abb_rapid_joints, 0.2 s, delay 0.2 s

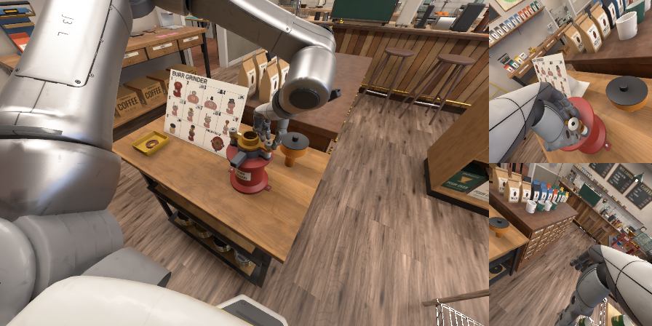R joints 16 107 30 108 -75 94 -150, 406 -390 444, 0 0 -100, 100 0 0, 104, tips 9 -10 133, 25 112 135, 7 113 135, -11 113 131. L joints 120 50 -105 111 -90 90 -49, 533 137 222, 0 -1 -100, -60 -80 1, 29, tips 15 -28 134, 25 -73 135, 7 -73 135, -11 -44 71. Torso joints 646. Base. Head 25 45. Camera 128 31 546, 64 30 -71, 42 -91 0
T_ROB_R: MoveAbsJ [16.1,106.6,30.5,108.5,-74.9,93.6,-149.8], vmax, fine, tool0;
T_ROB_R: g_MoveTo 103.7;
T_ROB_R: Set_thumb [8.8,-10.0,133.1];
T_ROB_R: Set_index [24.9,112.2,134.9];
T_ROB_R: Set_middle [6.5,112.7,135.3];
T_ROB_R: Set_ring [-11.4,113.1,131.4];
T_ROB_L: MoveAbsJ [119.5,50.3,-104.7,110.9,-90.4,89.8,-48.8], vmax, fine, tool0;
T_ROB_L: g_MoveTo 29.1;
T_ROB_L: Set_thumb [14.8,-27.7,134.3];
T_ROB_L: Set_index [25.3,-72.8,134.8];
T_ROB_L: Set_middle [6.6,-73.2,135.1];
T_ROB_L: Set_ring [-10.7,-43.6,70.5];
Set_torso [645.7];
Set_base [0.0,0.0,0.0];
Set_head [24.8,45.3];

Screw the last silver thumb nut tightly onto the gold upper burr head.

T_ROB_R: MoveAbsJ [16.2,106.5,30.6,108.6,-74.9,93.7,-149.7], vmax, fine, tool0;
T_ROB_L: MoveAbsJ [117.9,41.6,-111.9,91.4,-65.0,101.4,-14.8], vmax, fine, tool0;
T_ROB_L: g_MoveTo 29.3;
T_ROB_L: Set_thumb [14.9,-27.9,134.5];
T_ROB_L: Set_index [25.3,-72.7,134.9];
T_ROB_L: Set_middle [6.5,-73.1,135.1];
T_ROB_L: Set_ring [-10.7,-43.2,71.3];
